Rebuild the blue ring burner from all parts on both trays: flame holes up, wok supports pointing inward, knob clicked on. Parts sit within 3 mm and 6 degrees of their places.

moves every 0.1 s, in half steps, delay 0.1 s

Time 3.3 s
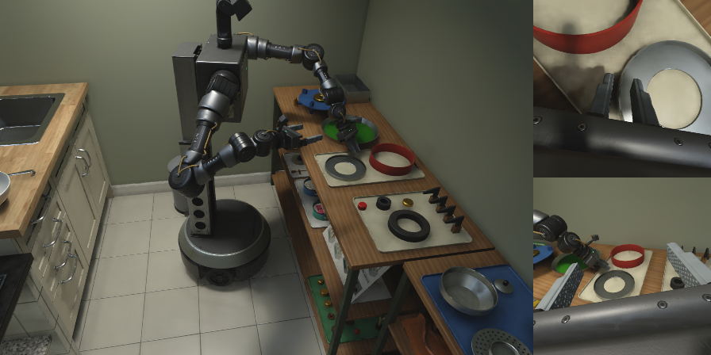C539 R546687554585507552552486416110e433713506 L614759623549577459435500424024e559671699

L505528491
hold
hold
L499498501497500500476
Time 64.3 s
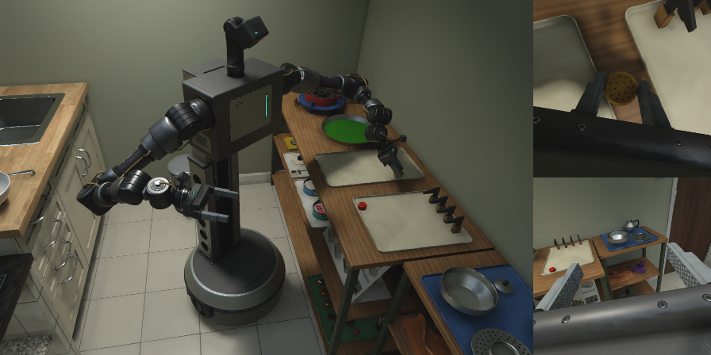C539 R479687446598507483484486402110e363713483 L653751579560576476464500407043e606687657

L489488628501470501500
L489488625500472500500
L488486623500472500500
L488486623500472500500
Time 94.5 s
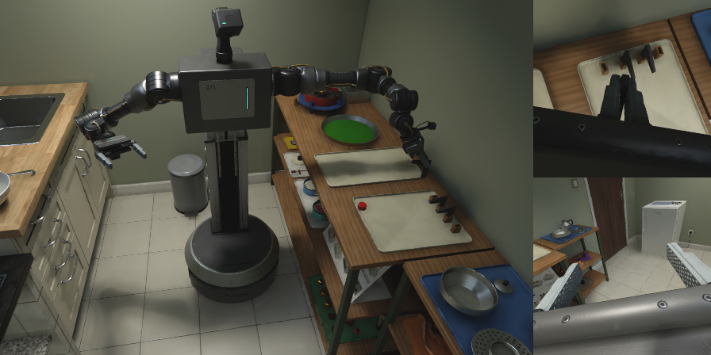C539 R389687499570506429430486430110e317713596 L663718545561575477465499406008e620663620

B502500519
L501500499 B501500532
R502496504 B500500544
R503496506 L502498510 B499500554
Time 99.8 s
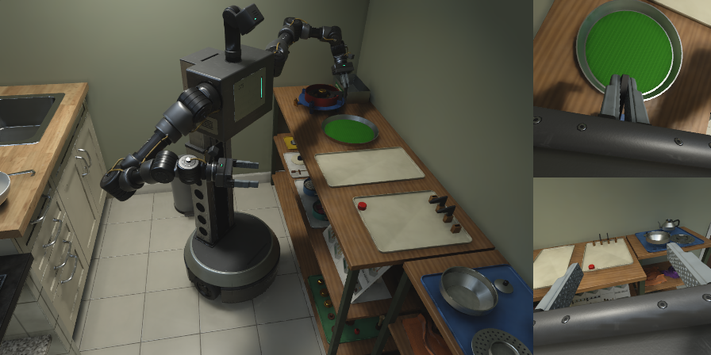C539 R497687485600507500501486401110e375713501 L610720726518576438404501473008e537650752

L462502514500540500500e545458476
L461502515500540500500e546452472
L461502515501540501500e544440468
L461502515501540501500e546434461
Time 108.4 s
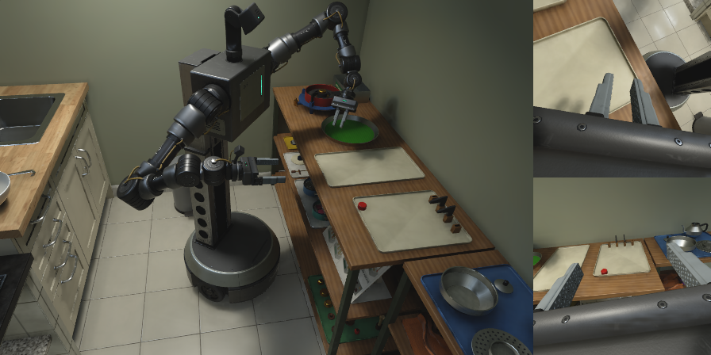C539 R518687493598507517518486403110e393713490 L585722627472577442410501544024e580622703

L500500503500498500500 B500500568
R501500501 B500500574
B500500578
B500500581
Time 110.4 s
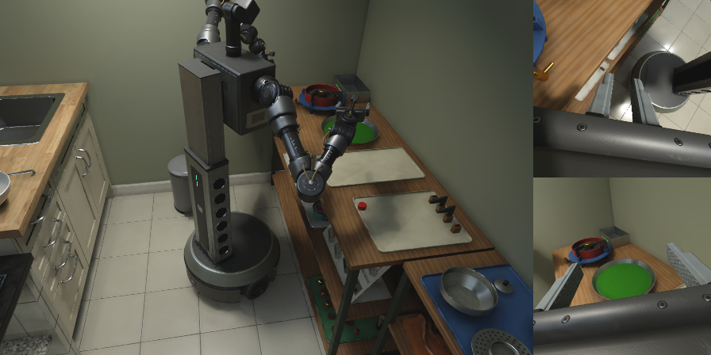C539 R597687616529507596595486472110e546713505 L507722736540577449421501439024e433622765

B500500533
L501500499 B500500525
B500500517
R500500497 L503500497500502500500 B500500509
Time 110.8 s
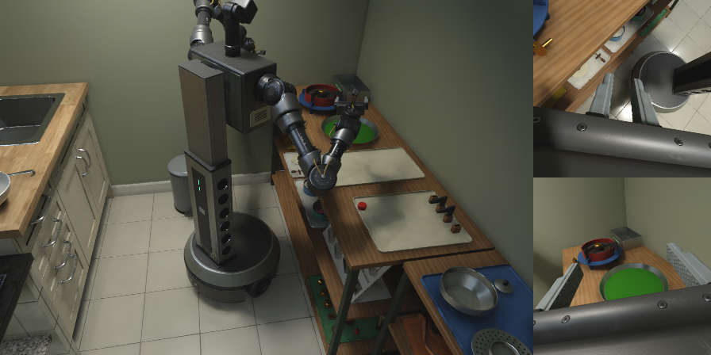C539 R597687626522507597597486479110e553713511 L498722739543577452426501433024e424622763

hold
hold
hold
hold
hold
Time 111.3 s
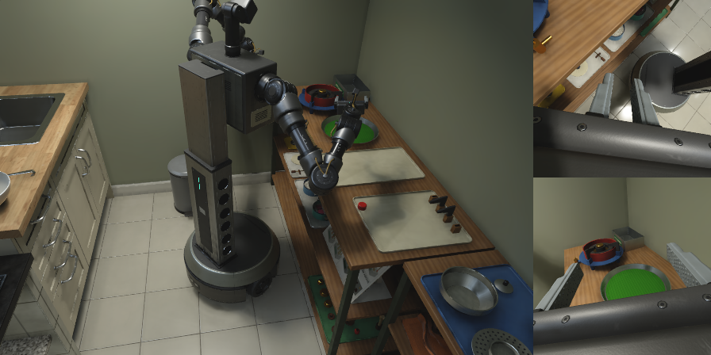C539 R596687627521507598597486480110e555713512 L497722739543577453426501433024e422622762

R501500501
R503502506500498503500
R509504511
R513506518499496504500
R518508525499496507500e534496519
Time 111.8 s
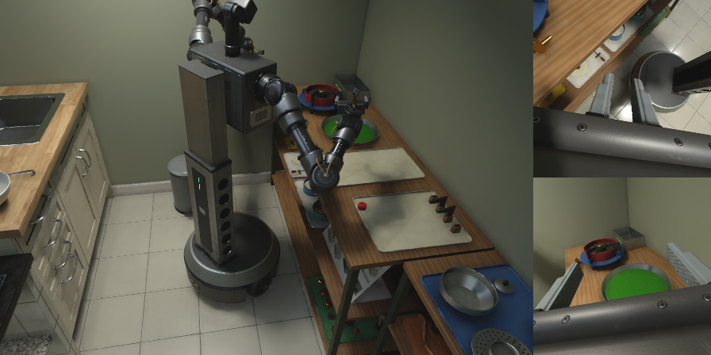C539 R597688628520507598597488481110e557712513 L497722739543577453426501433024e422622762

R521510531496494510500e543494522
R525514535496494510500e547492526
R529516539493494510500e554482527
R534520540492494512500e556478528
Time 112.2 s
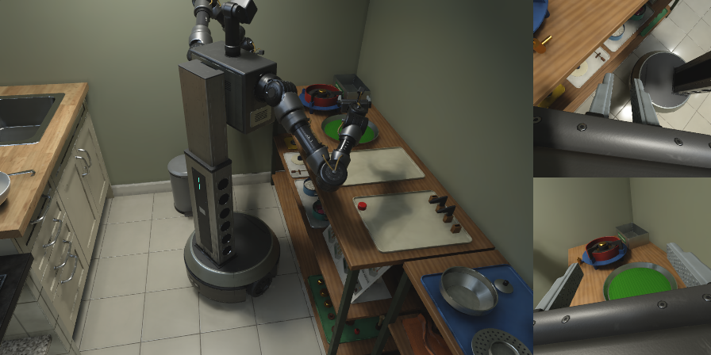C539 R601689634516510598599492485110e564711517 L497722739543577453426501433024e422622762

R538522541488496513500e560468530
R545526540485496513500e560462530
R552530535482500510500e559454528
R559534528479502510500e556448523
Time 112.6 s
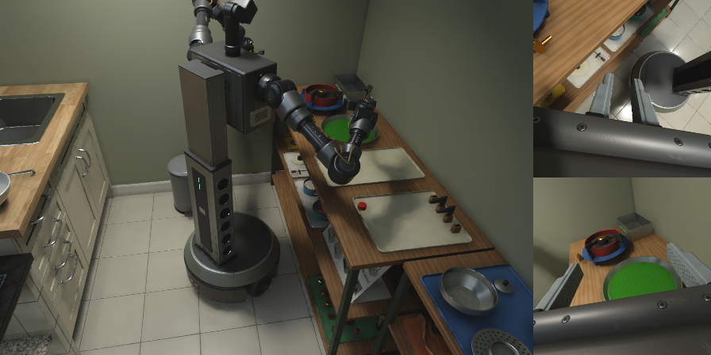C539 R610695643511520597599501489110e578703524 L497722739543577453426501433024e422622762

R567536517478506509500e553440523
R578536502475510509500e549432519
R587534486473516508500e540426510
R598532466472522506500e533422506
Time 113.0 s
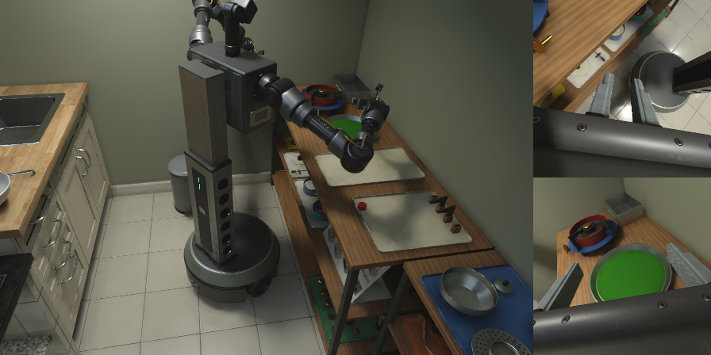C539 R622701646512533594599505485110e586694527 L497722739543577453426501433024e422622762

R607530445472526506500e524422501
R615526422472530506500e512418490
R620520396473536505500e504422484
R623514371475542503500e492428476
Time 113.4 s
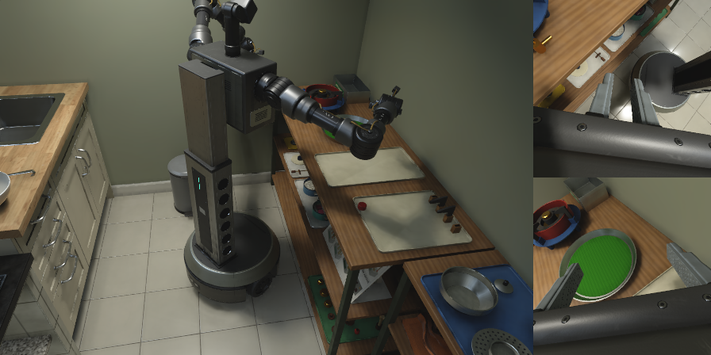C539 R642707637524551583595505469110e591679528 L497722739543577453426501433024e422622762

R615510350477544503500e484434471
R604506332479546505500
R594502316482548505500e474446467
R580502305485550505500e466458463 Le499504499
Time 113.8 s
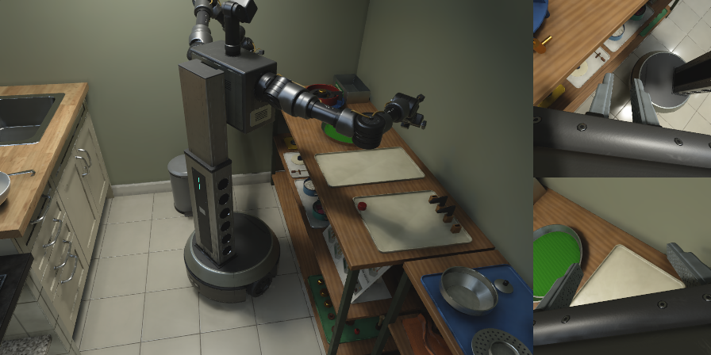C539 R665709609544563564582501443110e589666522 L497722739543577452426501433024e422622763

R561502299487550505500e464468460
R548502287490552505500e456476456
R531512276493554507500e452482455
R510516306496546507500e457492462
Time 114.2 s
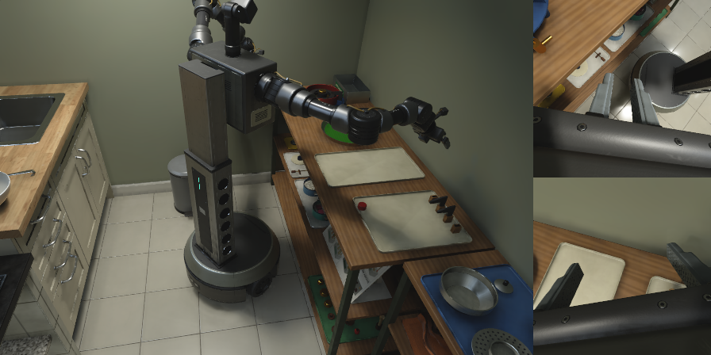C539 R679709571559569541559497419110e582658515 L497722739543577452426500433024e422622762

R498520327496542507500e460494467
R489522349497538506500e462502470
R482522365500534506500e467506474
R480522385500528506500e471508478
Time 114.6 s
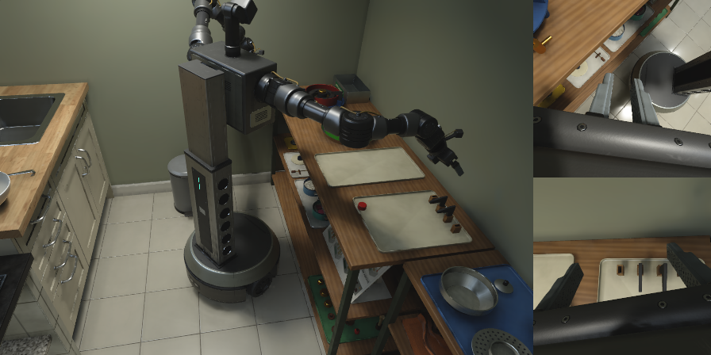C539 R679713535565573521533498406110e573657508 L497722739543577452426501433024e422622762

R478522404500522506500e477504484
R480518428500518506500e480504486
R486514451500512503500e487508490
R492508473500508503500
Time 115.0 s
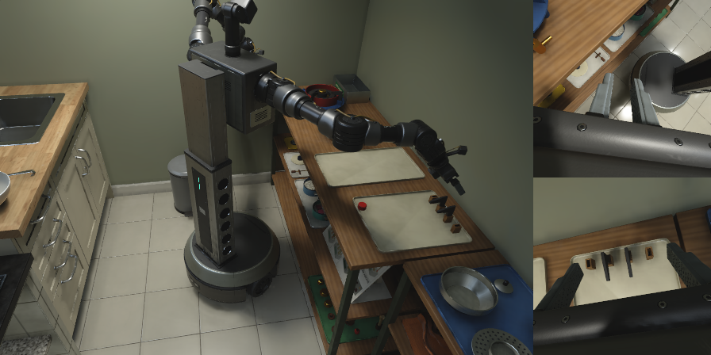C539 R675717515565575511517500402110e568658504 L497722739543577453426501433024e422622762

R497502489
hold
hold
hold
hold
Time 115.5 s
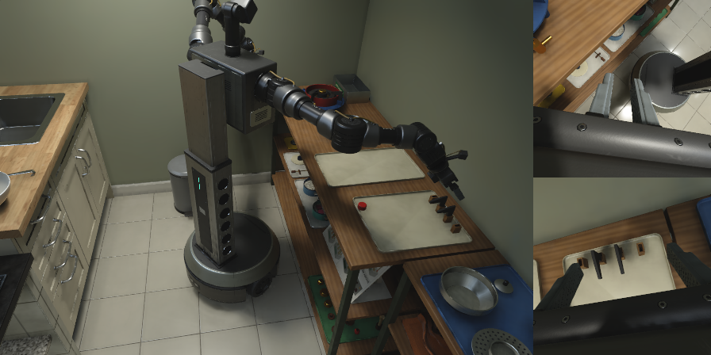C539 R674718511564576509514500401110e568659504 L497722739543577452426501433024e422622762

R500500503
hold
hold
hold
R514522511500498497460
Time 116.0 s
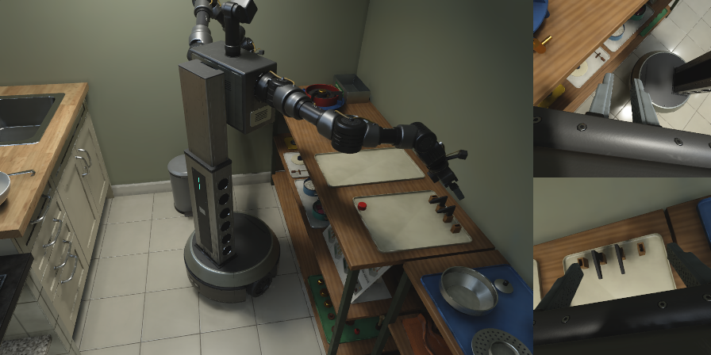C539 R674718512564576509514500401110e568659504 L497722739543577452426501433024e422622762

R530548520500498497460
R545576529500496500460
R550588528
R543596524499498499460
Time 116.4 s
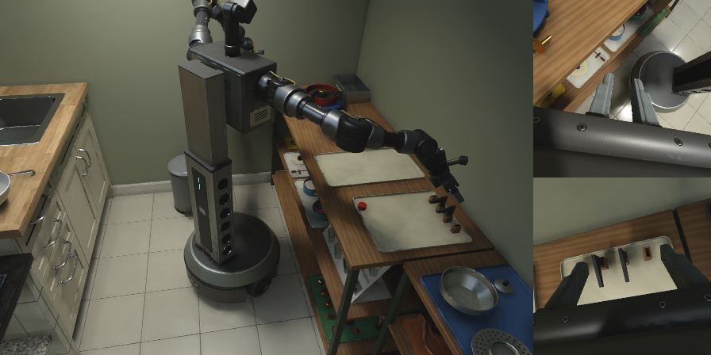C539 R681728516565576511516500401087e573661507 L497722739543577453426501433024e422622762

R529596516499498499460
R517582508499500499464
R513564504
R514552502
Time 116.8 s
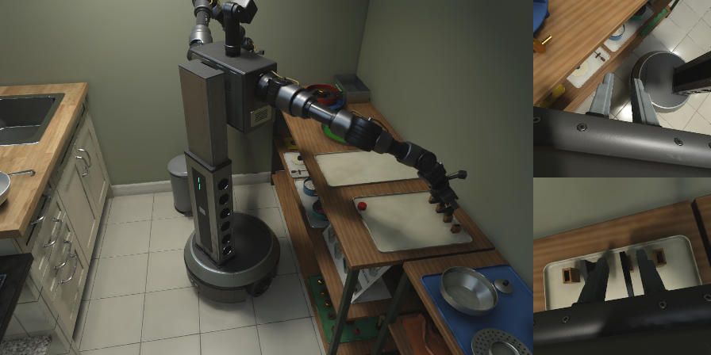C539 R686746519565575511517500401031e583666516 L497722739543577453426501433024e422622762

R513544501
R510526501
hold
R500500500
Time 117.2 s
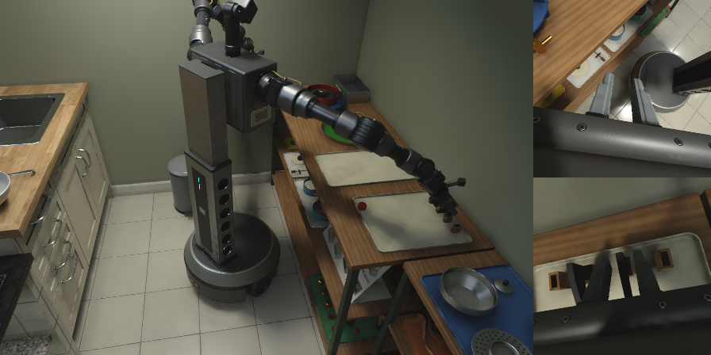C539 R689753519565575510516499401030e588670522 L498722739543577452426500433024e422622762

R497498500500500500470
hold
hold
hold
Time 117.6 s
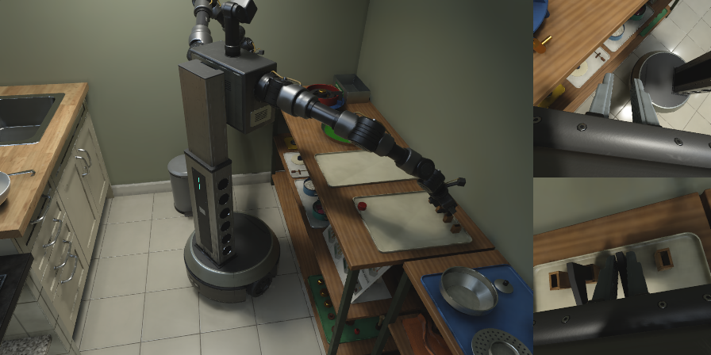C539 R689753519565575510516499401008e588670522 L497722739543577452426501433024e422622762

hold
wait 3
R500468500
R497436500
R487404505501496499500
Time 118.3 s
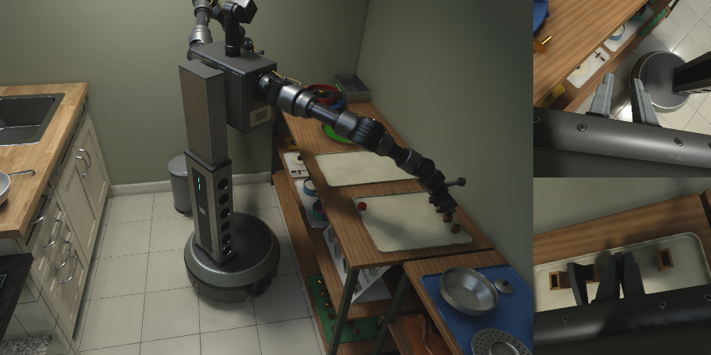C539 R689752519565575510516499401008e587669521 L497722739543577452426500433024e422622762

R468394514501492499500
R441402527500484500500e432474438
R419416539500478500500e419482434
R408432545500474500500
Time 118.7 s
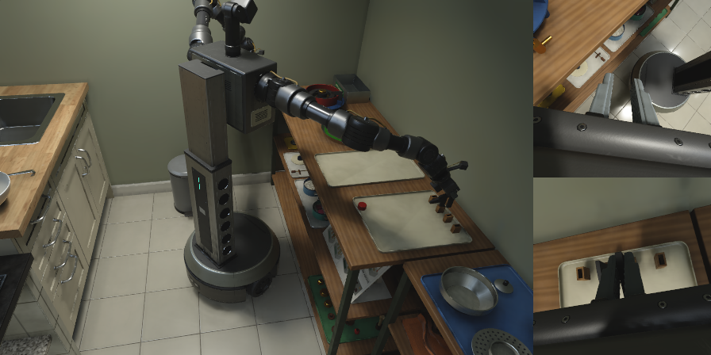C539 R683733522565575513521499402008e578663511 L497722739543577452426500433024e422622762

R405438545501472501500
R415450540501476501500
R434462531501482501500
R462478519500490500500
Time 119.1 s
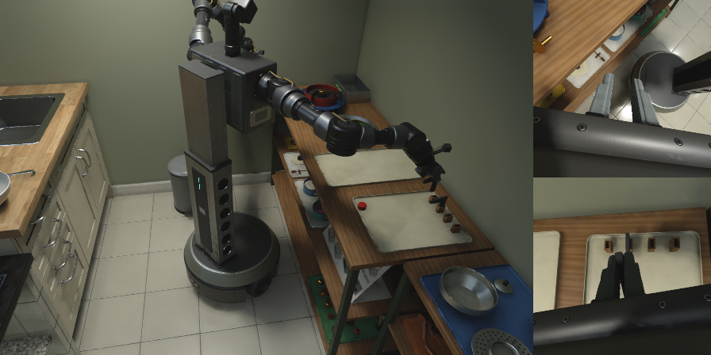C539 R664720531561575525538499408008e560659499 L497722739543577452426501433024e422622762

hold
hold
hold
hold
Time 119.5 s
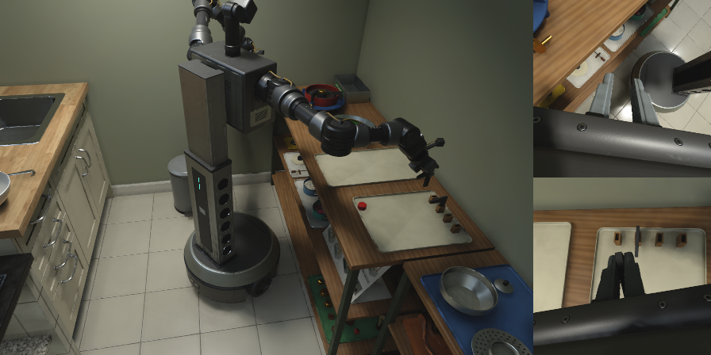C539 R661718532560575527541499409008e559659499 L497722739543577452426500433024e422622762

B500500504
B500500513
R499498501 B500500526
R500498506500498500500 L499500501 B500500540
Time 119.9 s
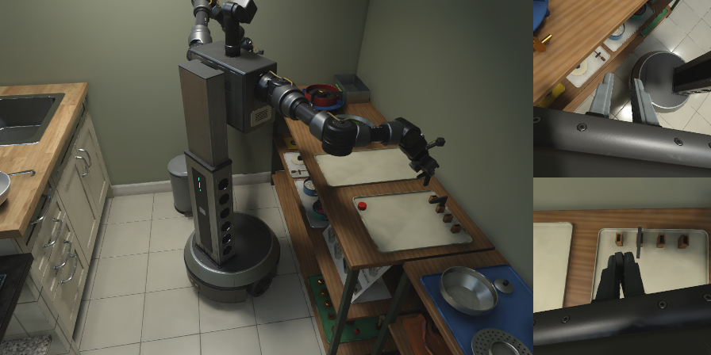C539 R663718536560575528543499410008e563659502 L495722740544577453427501432024e417622761

B500500553
L496500502 B500500564
R499498504 L496500502 B500500571
L496500502 B500500576
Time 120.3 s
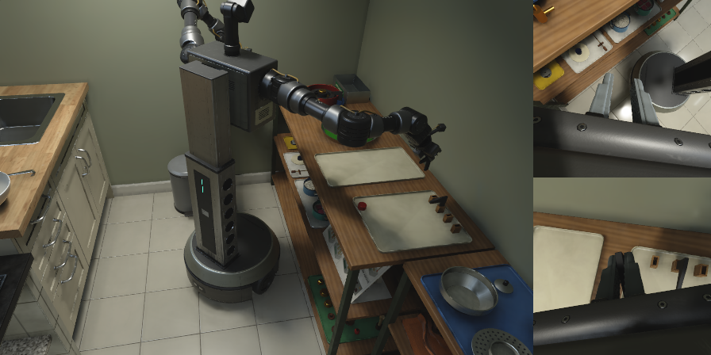C539 R673718570554575538557499418008e581659522 L475722744551577461439500421024e393622752

B500500580
B500500580
B500500578
B500500572
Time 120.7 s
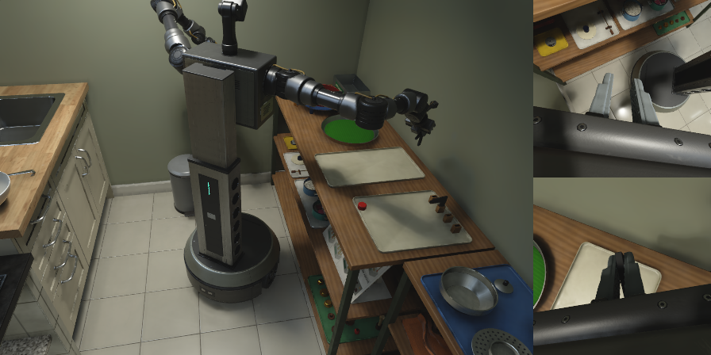C539 R678718614546575547572500431008e596659544 L450722745558577472455500411024e371622739

B500500564
B500500556
R500498497 L501500499 B500500543
B500500530
